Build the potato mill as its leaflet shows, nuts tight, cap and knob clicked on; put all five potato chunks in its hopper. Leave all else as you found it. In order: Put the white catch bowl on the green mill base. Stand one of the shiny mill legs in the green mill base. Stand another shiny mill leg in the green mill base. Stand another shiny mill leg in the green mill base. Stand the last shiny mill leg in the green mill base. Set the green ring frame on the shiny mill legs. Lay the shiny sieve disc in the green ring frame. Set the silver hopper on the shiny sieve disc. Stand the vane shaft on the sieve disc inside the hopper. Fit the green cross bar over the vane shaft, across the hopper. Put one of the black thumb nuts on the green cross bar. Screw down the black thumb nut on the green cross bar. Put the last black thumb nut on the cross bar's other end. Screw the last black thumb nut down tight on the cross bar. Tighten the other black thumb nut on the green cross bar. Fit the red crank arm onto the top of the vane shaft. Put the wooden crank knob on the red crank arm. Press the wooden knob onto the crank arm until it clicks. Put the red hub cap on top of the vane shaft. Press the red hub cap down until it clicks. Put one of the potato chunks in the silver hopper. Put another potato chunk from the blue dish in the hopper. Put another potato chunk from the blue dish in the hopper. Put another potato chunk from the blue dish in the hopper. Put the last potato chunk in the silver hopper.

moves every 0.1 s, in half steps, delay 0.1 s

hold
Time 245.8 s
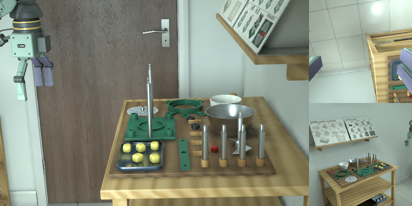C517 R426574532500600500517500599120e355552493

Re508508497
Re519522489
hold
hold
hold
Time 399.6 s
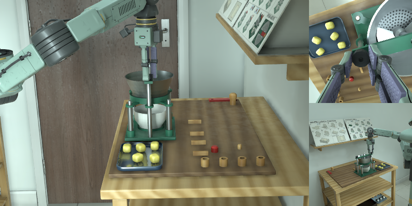C517 R492586624500600500541500591027e436548558

R500502502500610500500e500502500
R500502502500612500500e502502498
R500502502500608500500e500500500
R502502502500612500500e504508498
R502502502500610500500
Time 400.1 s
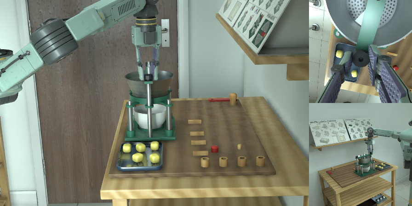C517 R492586624500600500599500513027e436548558

R502502500500612500500e500500500
R500502500500610500500e498498500
R500502500500610500500e502502500
R500502500500612500500e502502500
R500502500500610500500e502504500
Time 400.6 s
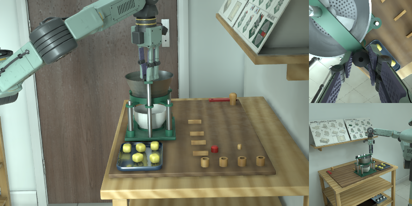C517 R492586624500600500564500423027e435548558

R500502500500608500500e500498500
R500502500500608500500e500498500
R500502500500610500500e504506500
R500502500500608500500e500500500
R498502500500612500500e500500500
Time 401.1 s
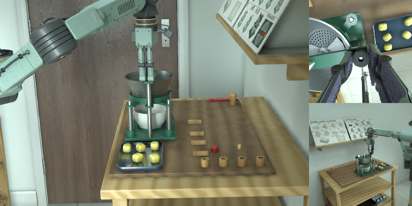C517 R493586624500600500469500405027e436548558

R498502500500612500500e498498500
R498502500500610500500e504506500
R498502500500610500500
R498502500500610500500e494488502
R498502500500612500500e496494500
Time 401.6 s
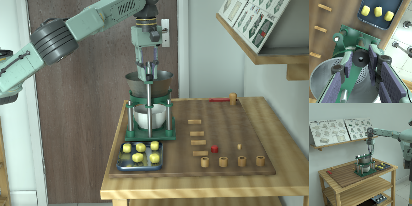C517 R493586624500600500403500475027e435547558

R498502500500586500500
R498502502500542500500
hold
hold
R498502502500498500510
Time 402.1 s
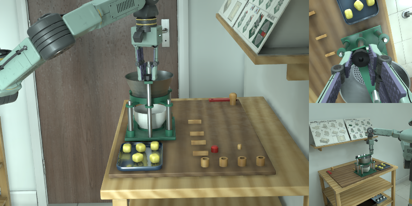C517 R493586624500600499406500535027e434545558

hold
hold
hold
R500498498502492500500
R500500498500456500500
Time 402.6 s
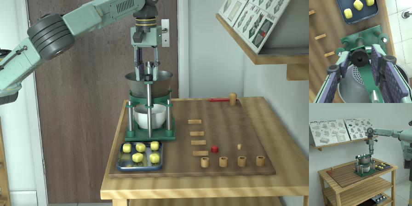C517 R492587624500600499406500534037e434545558

R500500500500416500500
R500500502500392500500e526544496
R500500500500390500500
R500502500500392500500
R500500500500392500500
